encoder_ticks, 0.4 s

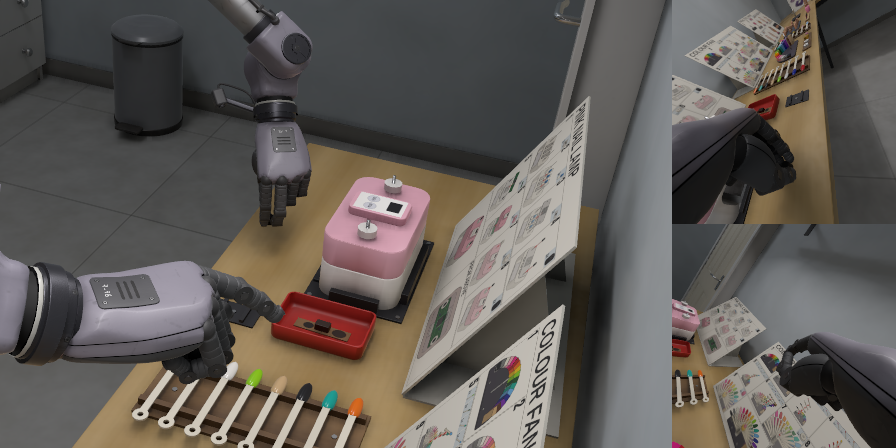R joints -34 23 127 66 -38 -53, 329 -200 292, 35 33 -88, 64 60 48, 0, tips 32 78 95, 26 110 122, 5 41 64, -11 37 59, -27 36 54. L joints -28 32 78 86 -47 -100, 157 396 47, 0 0 -100, -52 85 0, 6, tips 15 -35 124, 21 -55 126, 5 -57 125, -12 -42 57, -27 -39 53. Torso joints 700. Base. Camera 539 -686 759, -21 82 -53, 95 30 10
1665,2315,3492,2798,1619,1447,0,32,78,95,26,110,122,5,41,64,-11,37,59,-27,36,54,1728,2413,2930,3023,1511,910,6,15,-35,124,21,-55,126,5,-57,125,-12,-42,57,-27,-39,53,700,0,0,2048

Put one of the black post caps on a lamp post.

1665,2314,3492,2797,1619,1447,0,32,79,95,27,110,122,5,41,64,-11,37,58,-27,36,54,1688,2439,3154,2865,1536,1229,0,16,-46,121,21,-49,124,5,-51,123,-12,-43,57,-27,-40,51,700,0,0,2048
